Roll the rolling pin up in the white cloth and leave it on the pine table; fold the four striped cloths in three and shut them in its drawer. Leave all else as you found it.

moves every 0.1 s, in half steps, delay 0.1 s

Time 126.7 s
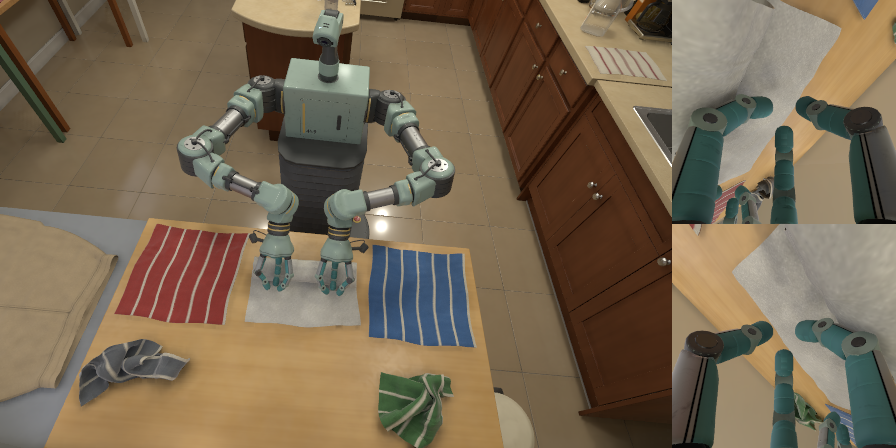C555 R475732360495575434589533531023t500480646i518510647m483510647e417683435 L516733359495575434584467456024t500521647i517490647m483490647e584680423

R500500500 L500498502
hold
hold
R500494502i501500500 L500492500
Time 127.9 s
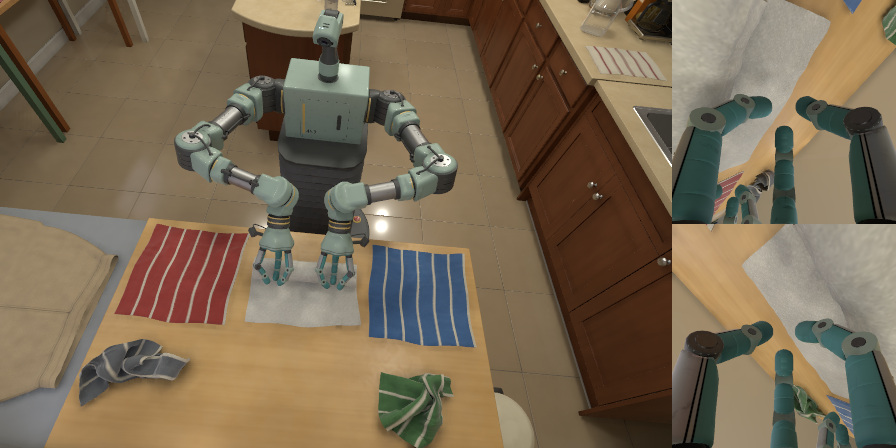C555 R475726365495574433589533531023t500480646i517510646m483510647e416677436 L516726364495574433584467456025t500521647i518490646m483490647e586675424

R504482573 L506484573
R503490565 L503492563
R504498553 L502498553
R501502540 L501502540
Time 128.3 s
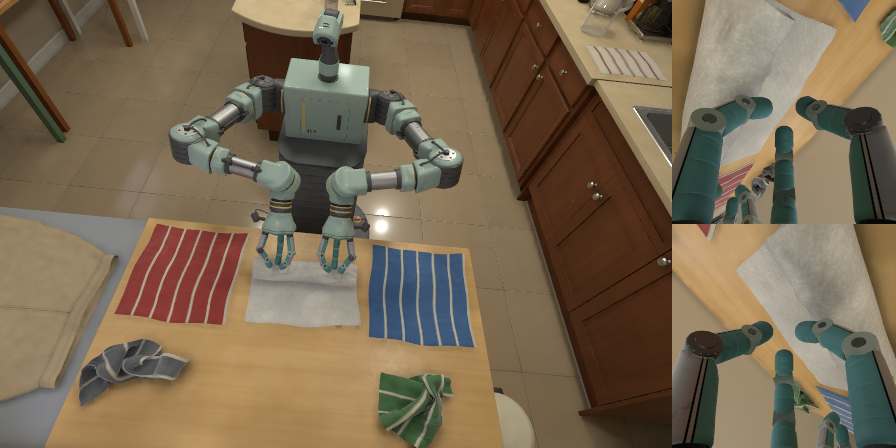C555 R476724375495574433589534531023t500480646i517510646m483510647e413675438 L517724374495574433584466457024t500521647i517490646m483490647e588672425

R501504528 L501504528
R500502518 L500502518
hold
hold
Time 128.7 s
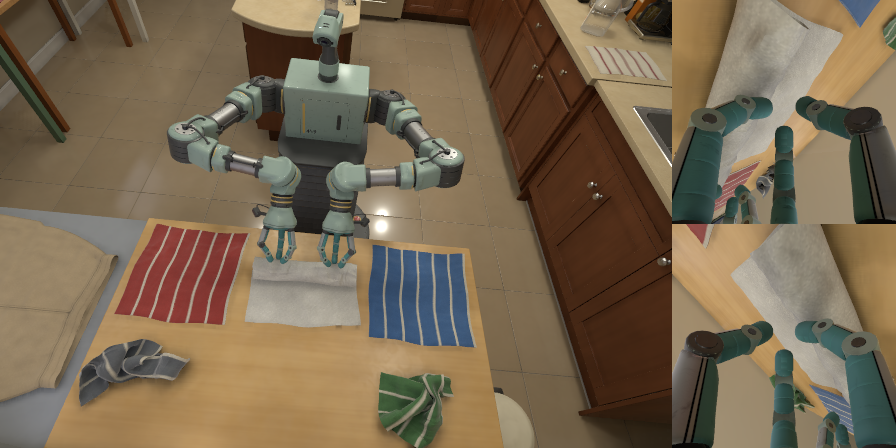C555 R476725379495574433589533531023t500480646i517510646m483510647e412674438 L517725377495574433584466457024t500521647i517490646m483490647e589672425

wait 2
R500504502 L500504502
R500510502 L500510502
R500518502 L500518504
R500520502 L500520504
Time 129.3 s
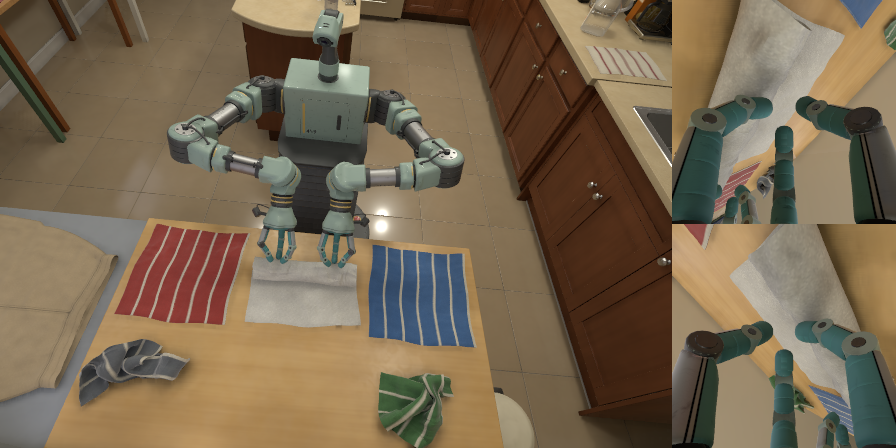C555 R476726379495574433589533531023t500480646i517510646m483510647e412675438 L517726377495575433584467457024t500521647i517490646m483490647e589673425

R500520502 L500518504
R500514502 L500514502
R502508502 L500510502
R502504500
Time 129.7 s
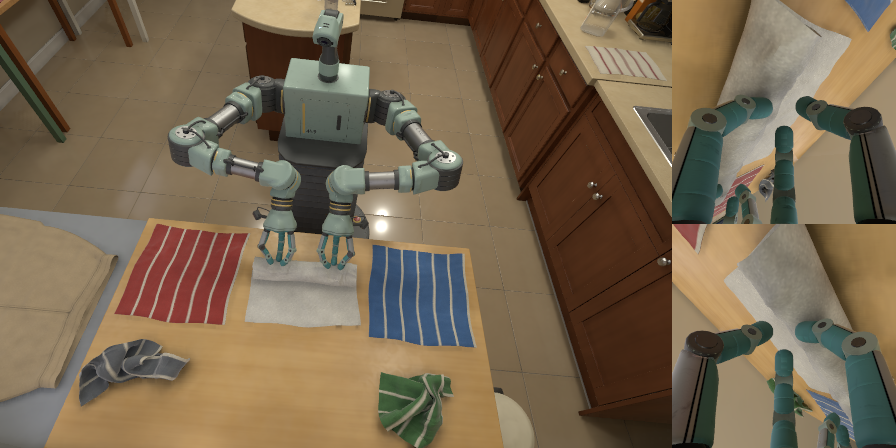C555 R476729379495574433589533531023t500480646i517510646m483510647e412677438 L517729377495575433584466456024t500521647i517490646m483490647e588674425

R500500498 L500500498
R499498492 L501498492
R500496484 L500496484i501500501
R498494478i501500501 L501494476i502500501
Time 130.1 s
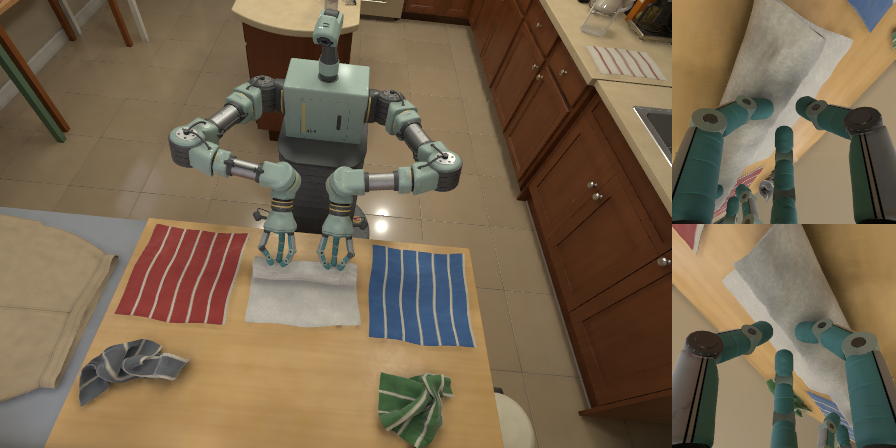C555 R476730378495574433589533531023t500480646i517510646m483510647e412678438 L517729377495574433584466457023t500521647i516490646m483490647e588675425

R499494474 L499494472e494504497
R497494472 L499494470e492504497
R499496470 L499496470e494504497
R497498470 L499496470i503499501
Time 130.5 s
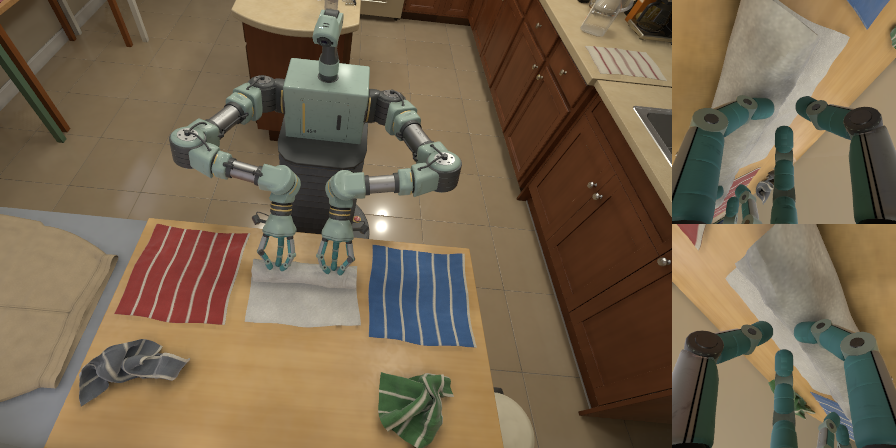C555 R476729374495574433589533531022t500480646i516509646m483510647e413678437 L516729372495575434584467457023t500521647i516491646m483490647e588675424

R499498470i502501501 L499498470
R498498468i503501501 L499498470
R498498468 L498500468
R498498468i504502501 L498498468i504498501
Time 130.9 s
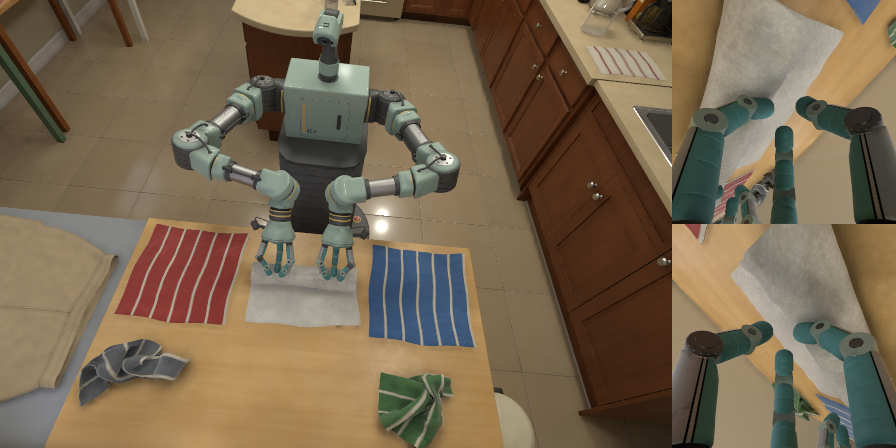C555 R475729369495574433589533531022t500480646i516509646m483510647e414679437 L516729368495575434584467456023t500521647i516491646m483490647e587676424

R499498470 L498496468
R500498468i504502502 L498498468
R498500468 L500500468
R498498468 L499500470
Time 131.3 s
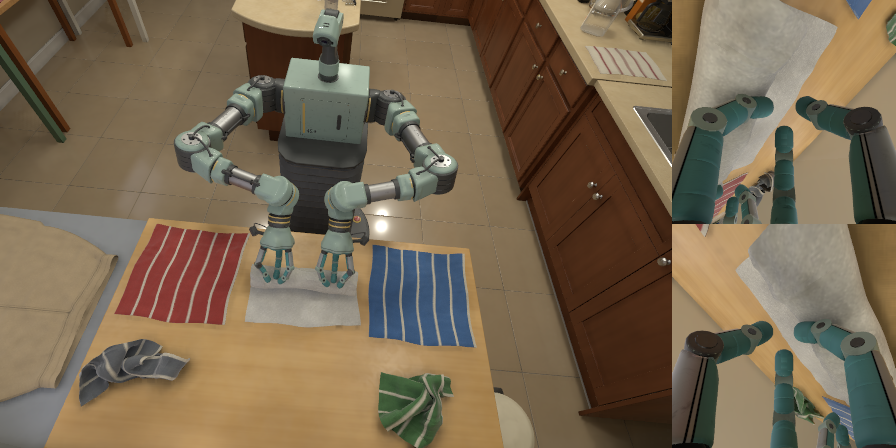C555 R475729364495574433589533531023t500480646i516509646m483510647e416680436 L516729362495575434584467456024t500521647i518491646m483490647e585677423

R497500470 L499500470
R499502470 L499502470i502498501
R499504470e515506494 L499504470
R499506470 L497504470
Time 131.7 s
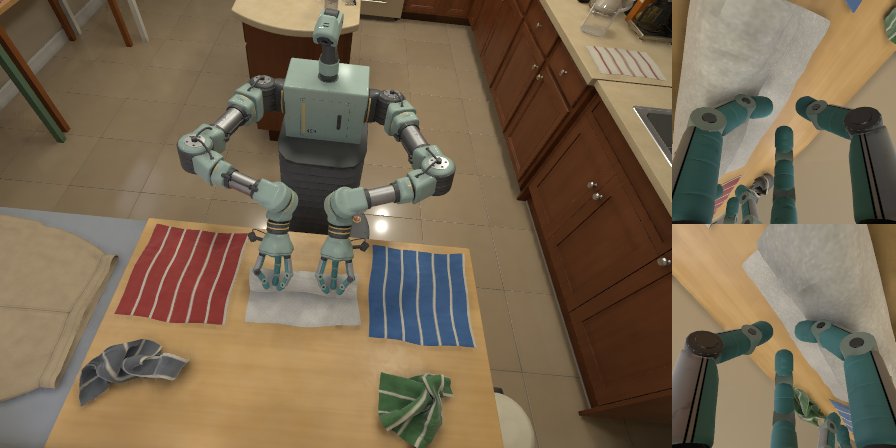C555 R475729359495575434589533531023t500480646i517510647m483510647e418681435 L516729357495575434584467456024t500521647i518490646m483490647e584678423

R497506470i504502501 L497504470
R497506470 L497504470
R497504472i504502500 L499504470
R499506472i504502500 L499504472
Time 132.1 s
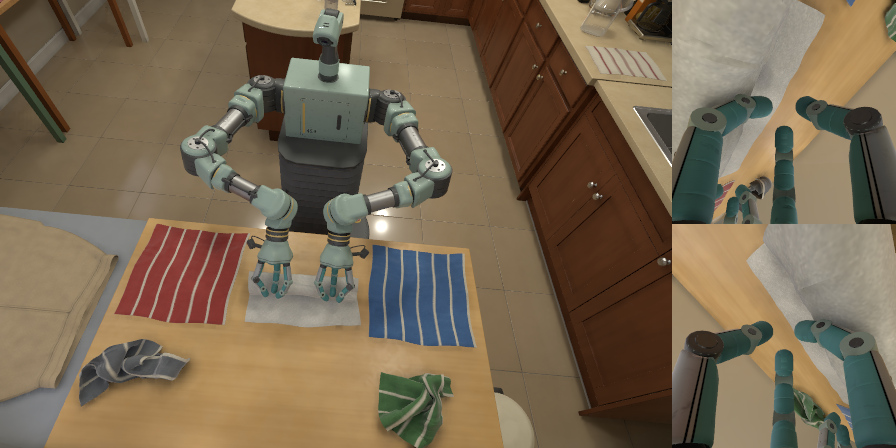C555 R475730353495575434589533531023t500480646i517510647m483510647e421682433 L516730352495575434584467456025t500521647i518490647m483490647e581680422

R499506472 L499504470
R499506470 L499504470
R499504470 L499504470
R497504470i503502501 L499504470i500499501
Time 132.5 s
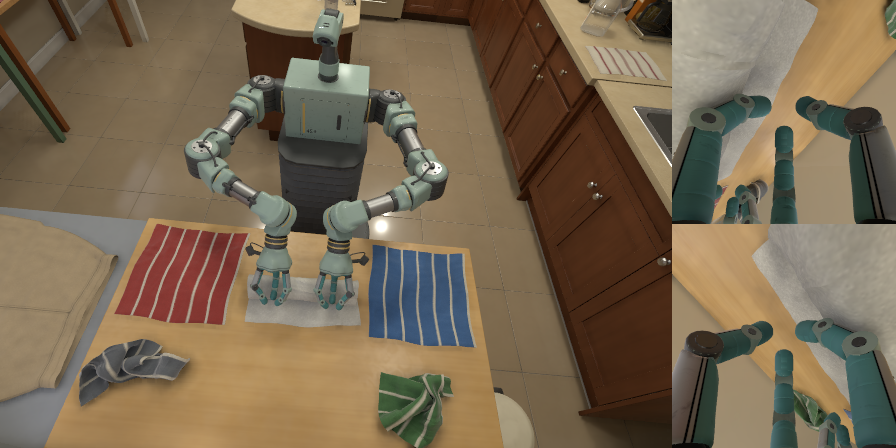C555 R475731349495575434589533531024t500480646i518510646m483510647e423683433 L516731347495575434584467456025t500521647i519489647m483490647e580681421

R497506470 L497504470i500499500
R497506470i502502501 L497504472i499500500
R499504476i501501501 L497502475
R500504482 L500500482i499501499
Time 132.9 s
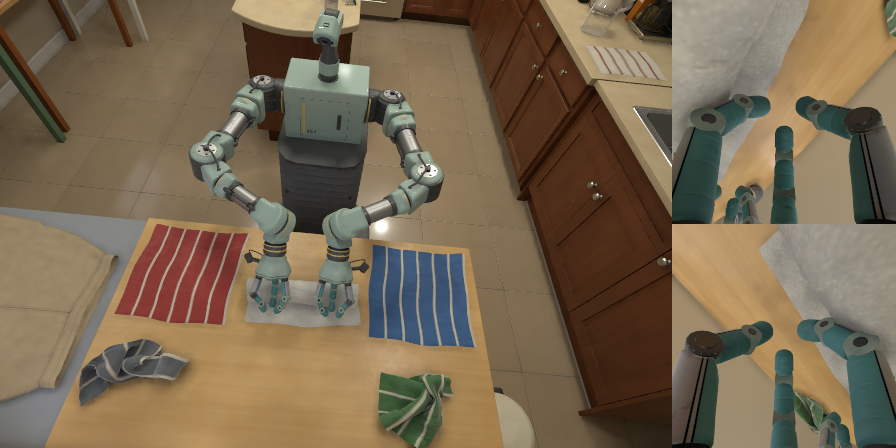C555 R474731344495575434589533531025t500480646i519511647m483510647e426685431 L515732342495575434584467456025t500521647i519488647m483490647e577683421

R499502490 L499498488i499501499
Ri500500499 Li499501499
hold
L500498502
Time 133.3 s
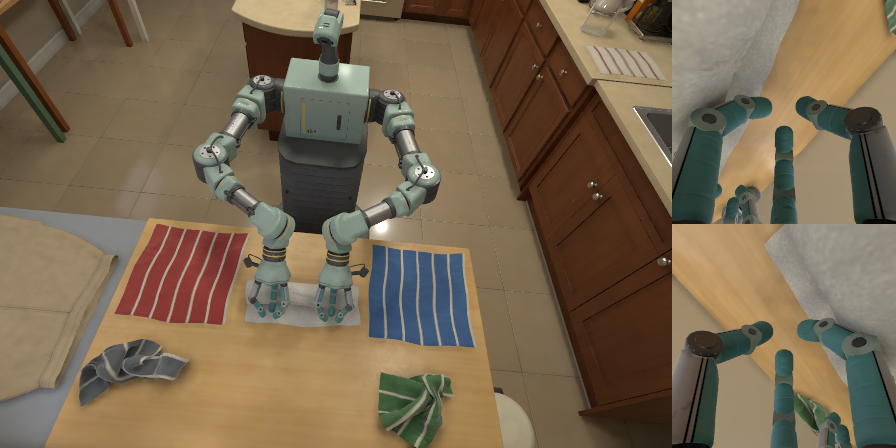C555 R474732341495575434589533531024t500480646i518511647m483510647e428686431 L515732339495575434584467456024t500521647i517489646m483490647e575684420

Ri501500500
Ri501500501
R500496502 L502494502
R500490500 L500490500
R500482500 L500482500
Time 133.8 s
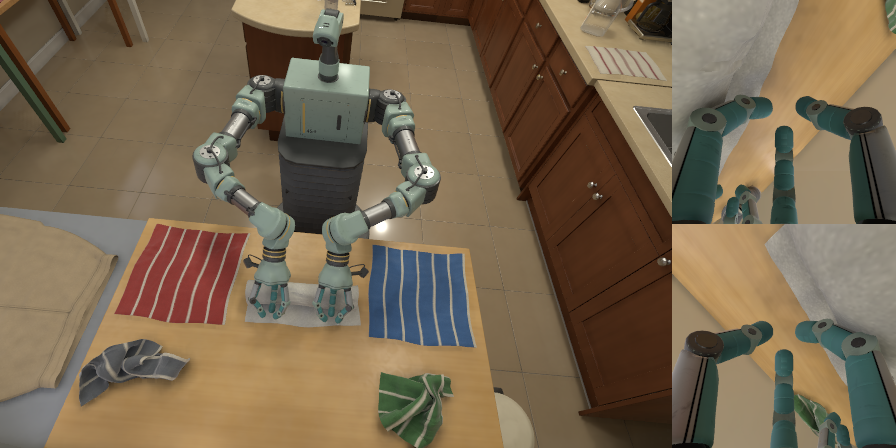C555 R474732341495575434589533531023t500480646i517510647m483510647e428686431 L515732339495575434584467456024t500521647i517490646m483490647e575684420

R500474500 L500474500
R501466506 L499468508
R502464520i499500500 L500464518
R502466538 L502466538
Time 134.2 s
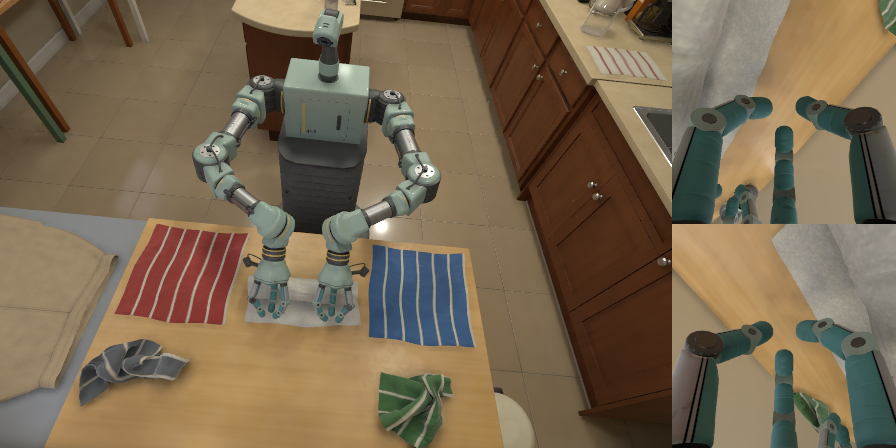C555 R474729341495574433589533531024t500480646i518510647m483510647e428683431 L515729339495575433584467457024t500521647i517490646m483490647e575681421

R503468559 L503468559e527470509
R502472571 L504472571
R504478575 L506478575
R502484569 L504486569
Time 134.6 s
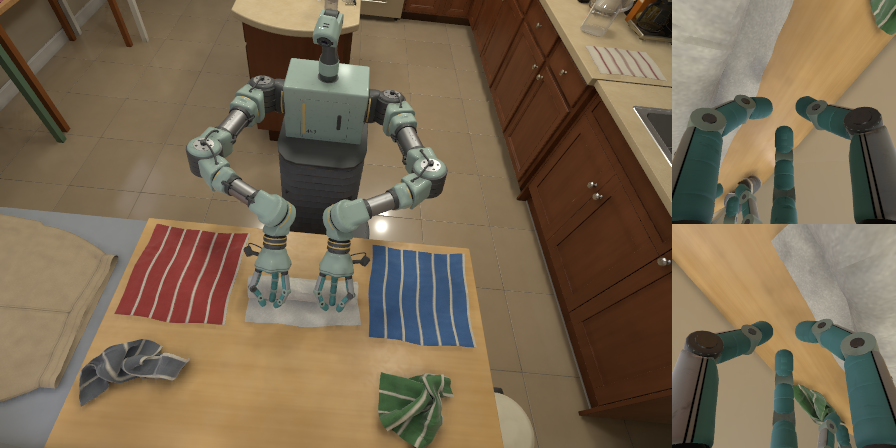C555 R475725347495574433589533531023t500480646i517510647m483510647e424680433 L515725346495574433584467457024t500521647i517490646m483490647e579677422

R501494561 L503494559
R501500548 L501498546
R502502536 L500502536
R501500524 L501502524
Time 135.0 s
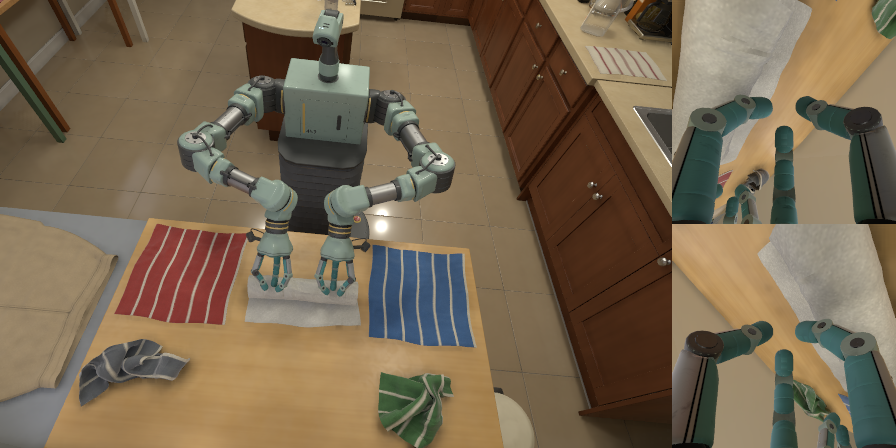C555 R475724358495574433589534531023t500480646i517510647m483510647e418678435 L516723356495574433584466457024t500521647i517490646m483490647e584674423

R500500514
hold
L500498504
hold
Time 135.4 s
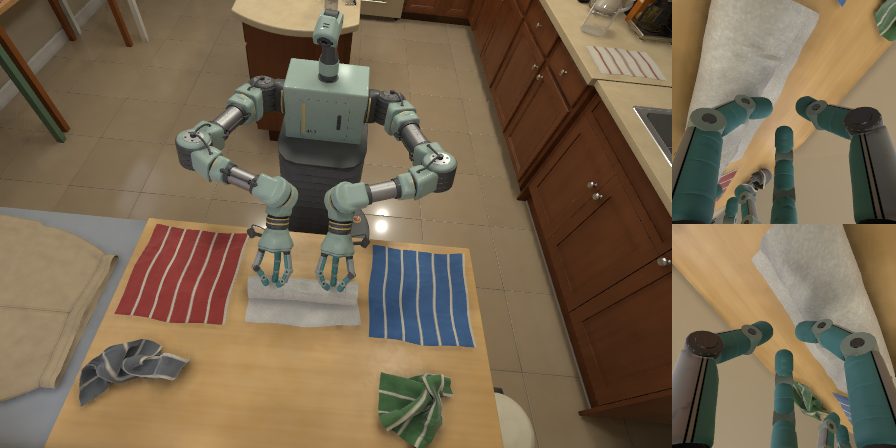C555 R475724360495574433589533531023t500480646i517510647m483510647e417678435 L516724358495574433584466457024t500521647i517490646m483490647e584674423

hold
R502504504 L499504506
R501512508 L501512508
R501520510 L501520510
R501524510 L501524510
R501522508 L501522508
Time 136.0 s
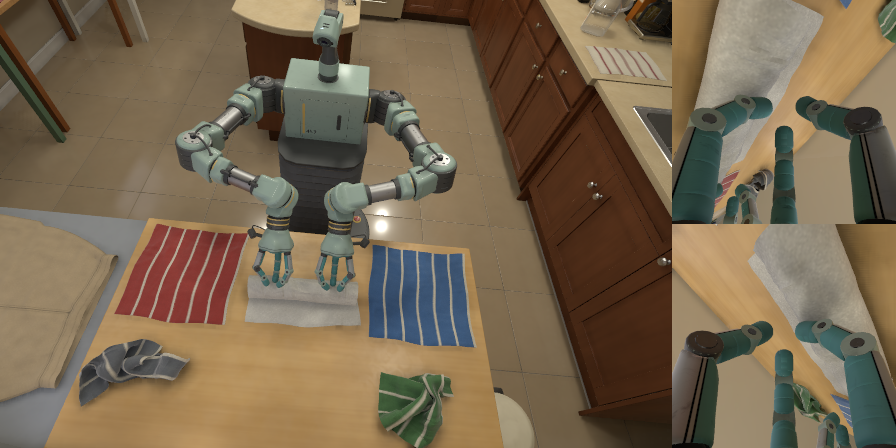C555 R475726361495574433589533531023t500480646i517510647m483510647e417679435 L516726359495575434584467456024t500521647i517490646m483490647e584676423

R501520506 L501520506
hold
R500506502 L500506502
R500500498i501500500 L500500498
